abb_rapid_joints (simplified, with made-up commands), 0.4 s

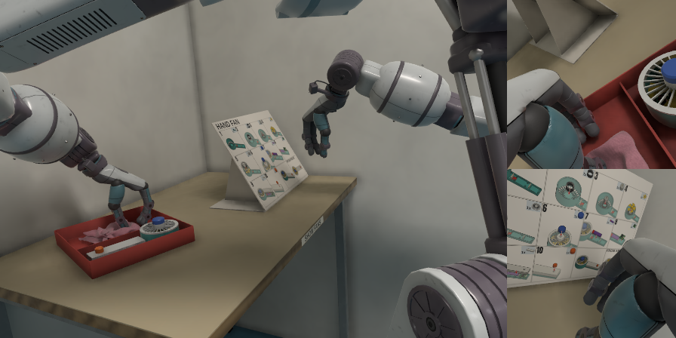R joints 49 30 -47 122 20 -91 46, 613 -36 160, 1 0 -100, 99 17 1, 32, tips 22 32 153, 30 84 155, 6 84 154. L joints 55 73 -62 85 114 -49 -71, 600 511 30, 0 3 -100, -48 88 2, 30, tips 21 -33 153, 30 -83 155, 6 -83 154. Torso joints 524. Base. Camera -432 378 358, 96 -20 -21, -22 -97 -8
T_ROB_R: MoveAbsJ [49.1,29.8,-46.8,121.7,19.9,-91.1,45.7], v10, fine, tool0;
T_ROB_R: g_MoveTo 32.0;
T_ROB_R: Set_thumb [21.6,31.8,153.4];
T_ROB_R: Set_index [30.3,84.1,154.9];
T_ROB_R: Set_middle [5.9,84.3,154.2];
T_ROB_L: MoveAbsJ [54.7,72.8,-61.5,84.9,113.9,-48.6,-70.8], v10, fine, tool0;
T_ROB_L: g_MoveTo 29.9;
T_ROB_L: Set_thumb [21.0,-32.9,153.1];
T_ROB_L: Set_index [29.9,-83.1,154.8];
T_ROB_L: Set_middle [6.0,-83.3,154.4];
Set_torso [523.9];
Set_base [0.0,0.0,0.0];

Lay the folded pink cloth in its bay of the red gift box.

T_ROB_R: Set_thumb [21.3,31.4,153.6];
T_ROB_R: Set_index [30.2,84.1,154.9];
T_ROB_R: Set_middle [5.8,84.5,154.5];
T_ROB_L: MoveAbsJ [56.0,73.9,-61.4,86.9,112.1,-50.0,-67.8], v50, fine, tool0;
T_ROB_L: g_MoveTo 34.1;
T_ROB_L: Set_thumb [21.1,-30.2,153.1];
T_ROB_L: Set_index [29.9,-85.2,154.7];
T_ROB_L: Set_middle [6.0,-84.4,154.4];
Set_base [0.1,0.0,0.0];
